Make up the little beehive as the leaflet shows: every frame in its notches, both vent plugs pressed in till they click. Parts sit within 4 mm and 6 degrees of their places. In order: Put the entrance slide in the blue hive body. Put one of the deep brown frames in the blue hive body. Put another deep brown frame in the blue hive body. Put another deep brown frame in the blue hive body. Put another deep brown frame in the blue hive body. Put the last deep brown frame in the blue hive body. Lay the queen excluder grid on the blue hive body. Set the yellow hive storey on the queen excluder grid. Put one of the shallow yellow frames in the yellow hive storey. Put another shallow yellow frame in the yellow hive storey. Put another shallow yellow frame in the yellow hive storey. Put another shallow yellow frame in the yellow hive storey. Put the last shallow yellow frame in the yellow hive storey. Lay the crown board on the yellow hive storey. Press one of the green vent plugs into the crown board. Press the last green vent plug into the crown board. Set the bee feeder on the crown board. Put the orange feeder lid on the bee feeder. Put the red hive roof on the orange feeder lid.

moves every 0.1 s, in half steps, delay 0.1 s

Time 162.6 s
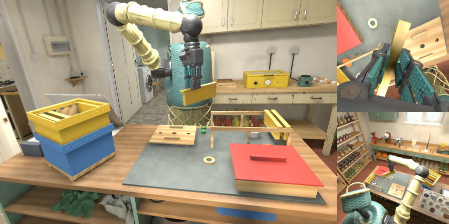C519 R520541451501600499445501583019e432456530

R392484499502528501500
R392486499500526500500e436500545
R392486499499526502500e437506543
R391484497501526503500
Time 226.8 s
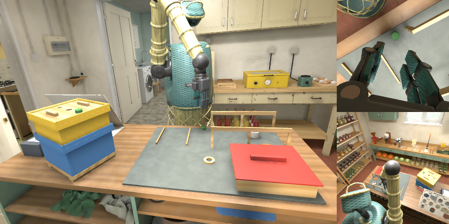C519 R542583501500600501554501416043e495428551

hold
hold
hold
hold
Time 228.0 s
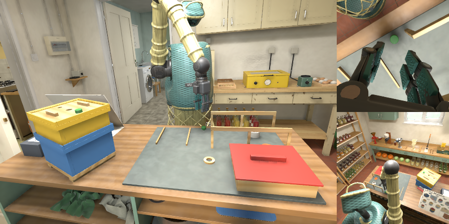C519 R543587501501600501554500416043e496430549

R501558498499500502500
R501568498
R502568501
R499562502
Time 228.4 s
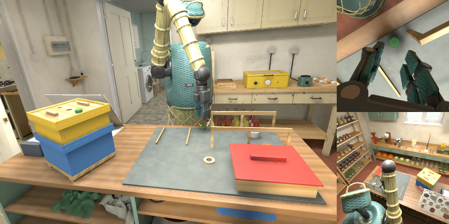C519 R543601500500600501554501416043e505436541

R497556501e528532465
R500552500e523532467
R500542500e519526474
R500530500e511520481
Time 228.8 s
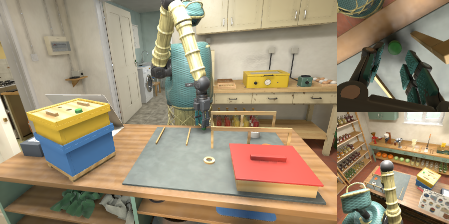C519 R543612500500600501554501416043e510443534

R500520500e503514484
R499516502e500512487
R500508500e501506494
Re501502498
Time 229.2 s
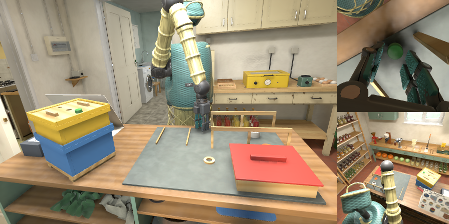C519 R543616500500600501554501416043e510446531

R502500501
R502500501498500499474
R500502500
hold
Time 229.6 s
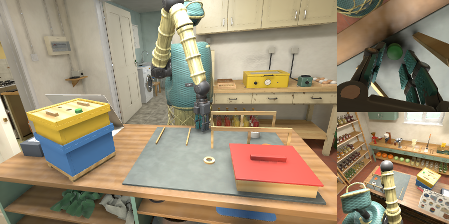C519 R543616500500600500554500416026e511446532

hold
hold
hold
R497478501
R492454498
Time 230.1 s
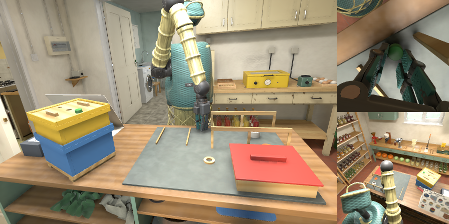C519 R543615501500600500554500416026e510445533

R470434492500498500500
R444428487e407458528
R422430478
R409438477502498501500
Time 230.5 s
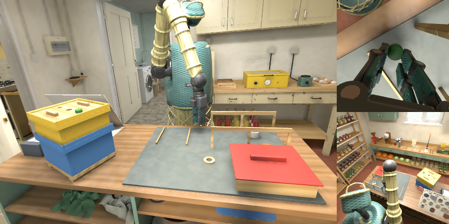C519 R535601498500600499555499416026e493436539

R406444475
R404448474e397482530
R400452472
R398456473502498501500
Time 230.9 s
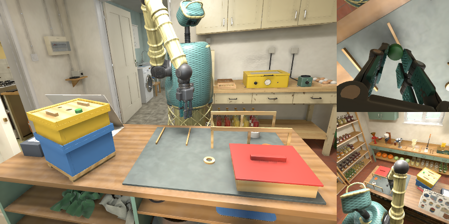C519 R514589493501600500556500417026e469431546

R398454473
R399454474499498502500e410496539
R400454472499498502500e412498540
R398454471e419502539
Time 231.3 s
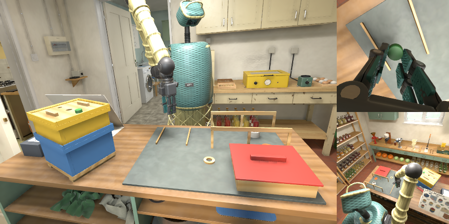C519 R492580487501600500557500418026e448430555

R398454471501498503500e425506542
R399454470e429508541
R401454470499498502500e435510538
R399452470499498502500e435510538
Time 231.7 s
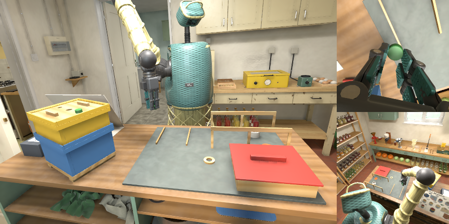C519 R471570480501600500558500419026e431432564

R400454472499498502500
R400454472502498501500
R401454470502498501500e449516527
R401454470499498502500e453518524
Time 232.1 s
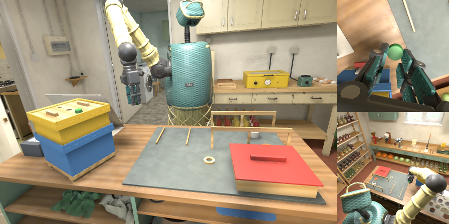C519 R449560474501600500560500420026e418436571

R401454470499498502500e458518522
R399452470e461520517
R399452470501498503500e465520512
R401452470e469520509
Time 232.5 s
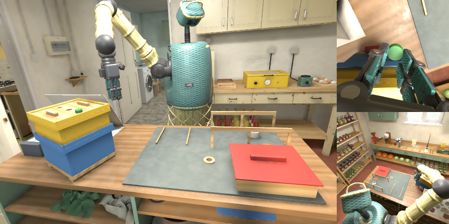C519 R428550468501600500561499421026e409440575

R401452470499498502500e471520506
R401452470499498502500e473520500
R401454470499498502500e476520495
R401456470e478522490
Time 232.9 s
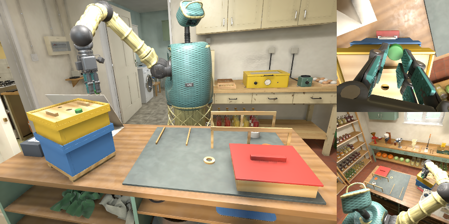C519 R406540461501600500562499422026e402445576

R397460469499498502500e479526483
R397466471e480528477
R400476472499498502500e480530473
R408490474501498503500e482532469
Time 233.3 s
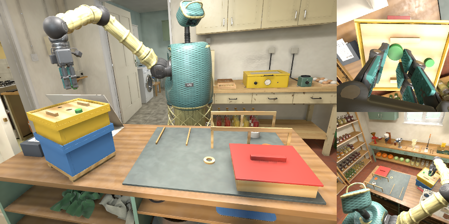C519 R384532455501600500563499422026e397451572

R428516479501498503500e483532470
R452542484499498502500
R477560491
R495566497
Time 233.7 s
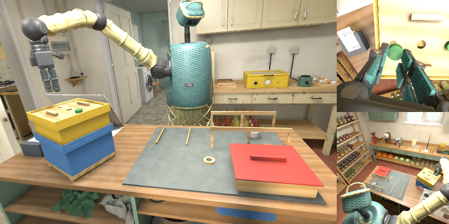C519 R370537451501600500564500423026e394458567

R504556502
R504538502
R504518502
hold
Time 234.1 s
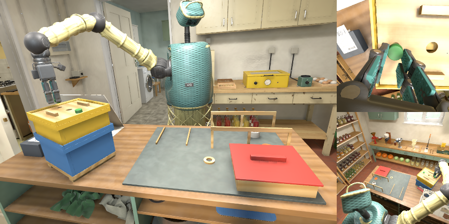C519 R370548451500600500564500423026e393460565

hold
hold
hold
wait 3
R503502499498500504500
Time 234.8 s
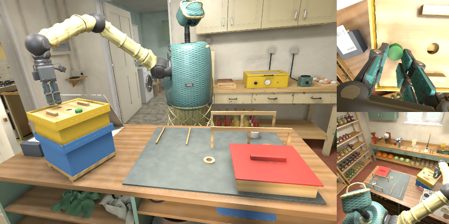C519 R370548451500600500564500423026e393459566

R503508499496500505500
R503510499e496502505
R502510501499500502500e495504502
R502510501e498504499
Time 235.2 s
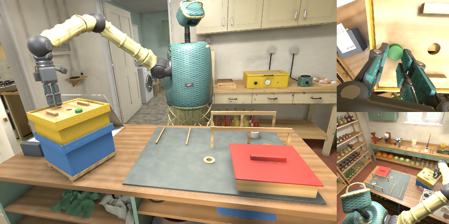C519 R370550451498600498564500423026e392459566

R503508499e498502499
R503506499
R502506501
hold
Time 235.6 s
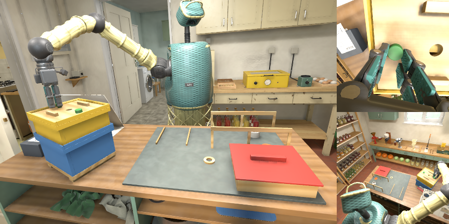C519 R370552451498600498564500423026e392460565

hold
hold
hold
R503508499496500503500
R503514499496500505500
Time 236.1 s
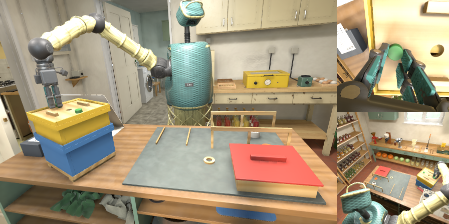C519 R370552451498600498564500423026e392460566

R503520499496500505500
R503526499
hold
R503518499
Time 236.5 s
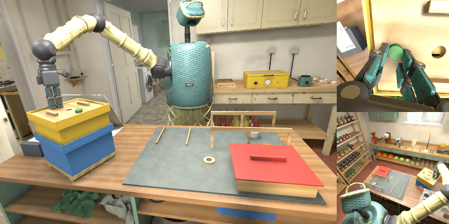C519 R370553451495600496564500423026e393459566

hold
R503516499
R503508499
R503500499
R503498499
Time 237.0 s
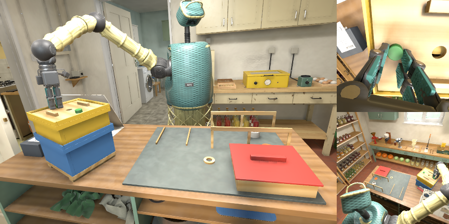C519 R370553451495600496564500423026e393459566

hold
hold
R503498499500500500516
hold
hold
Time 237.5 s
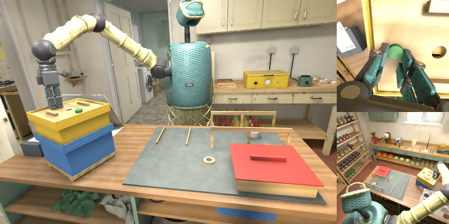C519 R370553451495600497564500423029e393459566

hold
R499486502
R499462502
R513446502500496500500e504488515
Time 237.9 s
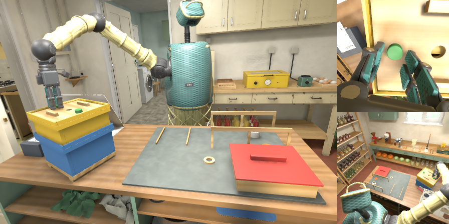C519 R370552451495600496564500423042e393458567

R535442501500490500500
R561456503500480500500
R588476507502472501500
R606492506502466501530e514480513
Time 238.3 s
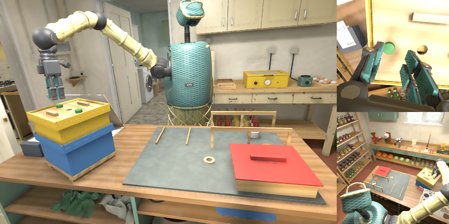C519 R379541451496600495572500431042e396453570

R612504507502462501500e511486510
R611512509501462498500e511488505
R611516509501464498500e512490499
R612516507502464501500e512492493
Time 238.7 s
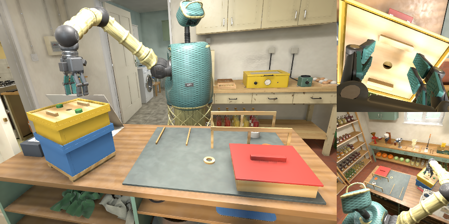C519 R403543453496600495588501453072e399450571

R612518507502462501500
R612518507501462498500
R609518508501464498500e515496483
R611518509501464498500e517498479
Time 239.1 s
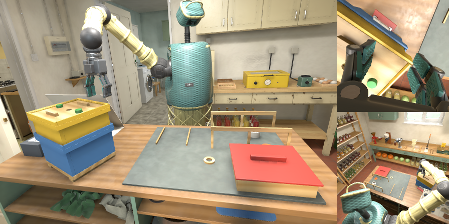C519 R426546455497600495598502479072e403448568

R609518508501464498500e520496476
R611516509501462498500e523496471
R611516509503462499500e526498468
R610518511503464499500e528498465
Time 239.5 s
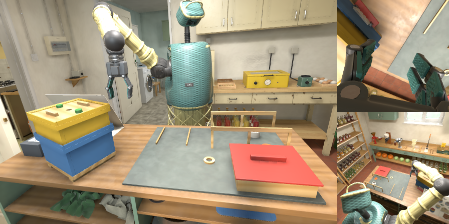C519 R450550457498600495600503506072e409446562

R611520509501464498500e531500464
R613518510501464498500e534500461
R611516509500464500500e535502459
R611518509500462500500
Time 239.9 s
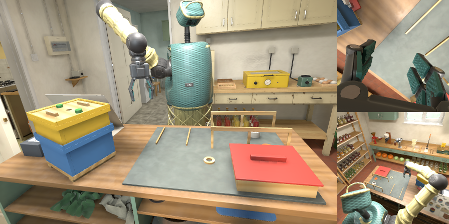C519 R474554460499600496594503533072e417446554

R609518508501462498500
R611518509503464499500e545506453
R611518509501464498500e546510451
R611518509501464498500e547510452
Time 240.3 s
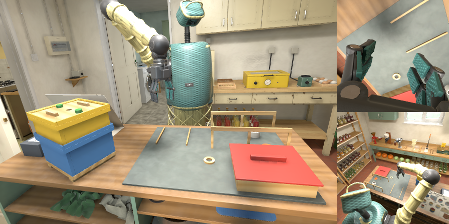C519 R497558462499600496582503557072e428447544

R611518509501462498500e553510450
R609518508500464500500e556512452
R611518509500464500500e559516451
R611518509503464499500
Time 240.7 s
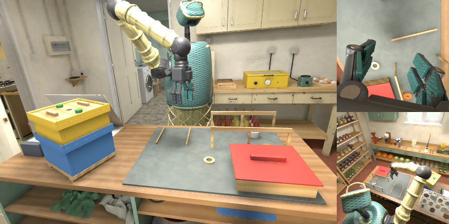C519 R521562464500600497563503578072e440449533

R611518509503462499500
R608518510501464498500e564520455
R608516510501464498500e565524456
R610518511500464500500e570528456
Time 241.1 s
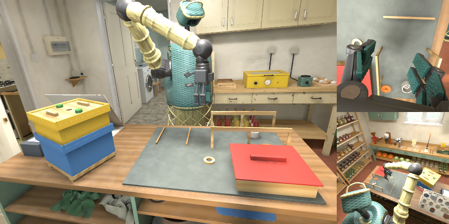C519 R544566466501600498539501592072e455453523

R609518508500464500500
R611518509501462498500
R611518509501462498500
R609520508500464500500e577538464
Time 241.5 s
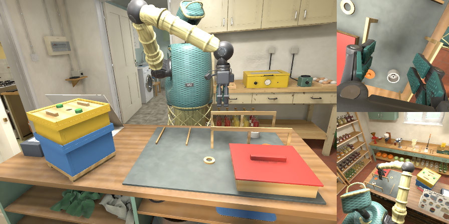C519 R568569469501600499512501599072e472459515

R609522508500464500500e577542464
R607528507501464498500e580544467
R603532507501466498500e580544472
R590538507500470500500e574546475
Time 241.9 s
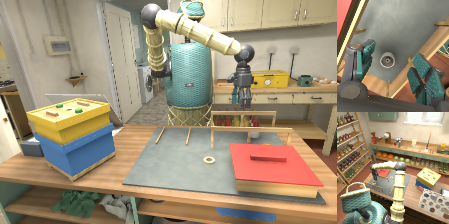C519 R591575470501600500485500599072e490469507

R571544505498476499500e560544480
R547544503498484499500
R521536501498492499500
R507524499
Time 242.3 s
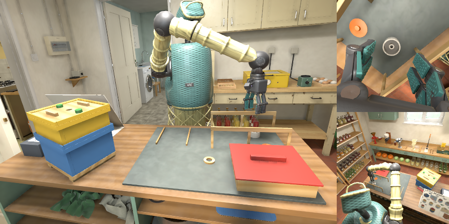C519 R605583472500600500470500595072e500476504

hold
hold
hold
hold
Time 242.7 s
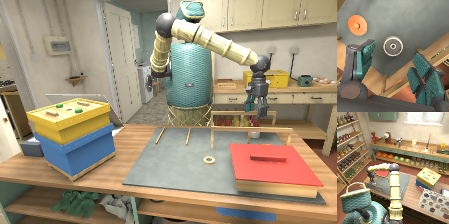C519 R605586472501600500470500595072e501477504

hold
hold
R498500499
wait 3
R499518502
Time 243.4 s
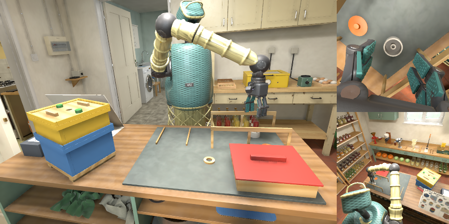C519 R605586471501600500470500595072e500477504

R498538504
R499558502502498501500e508532484
R499566502e509538482
R497570501
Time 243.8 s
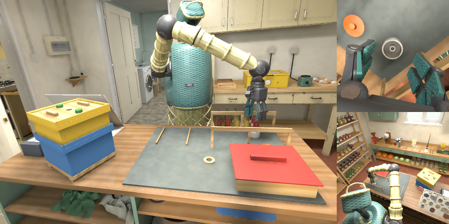C519 R605595472500600501469499595072e502483501

R500562500
R502556501
R504552502
R505540503
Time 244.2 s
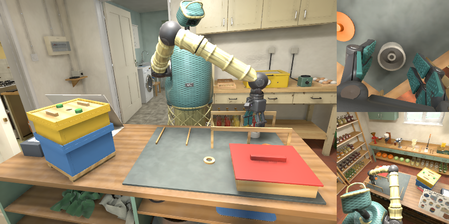C519 R605608472500600501469499595072e506489499

R509526504e510518494
hold
R504502502
hold
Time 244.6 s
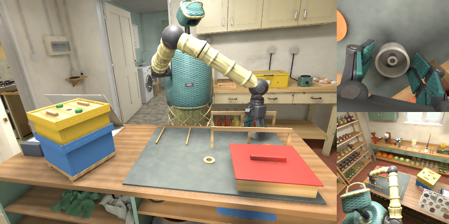C519 R606613472500600501469499595072e508491498

R500500500500500500474
hold
hold
hold
